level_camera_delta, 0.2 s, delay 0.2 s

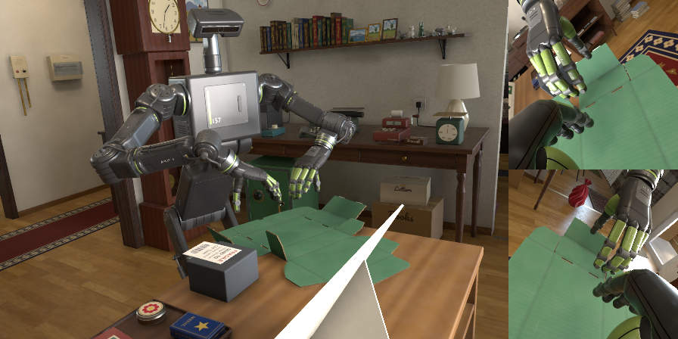R -24 379 1108, 10 99 6, 92 -11 38, 96, tips 15 -9 123, 21 103 125, 4 105 125, -13 105 122, -27 100 105. L 125 387 1203, -8 99 -7, 73 10 67, 96, tips 15 9 123, 21 -103 125, 4 -104 125, -12 -104 122, -28 -99 105. Base. Camera 490, -2 25 97, 100 7 0

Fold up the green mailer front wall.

R486505541502524487459t500524501i500478500m500478501r500480500l499481505 L495520479504507496468t500482501i500518501m500515500r500514500l501512504
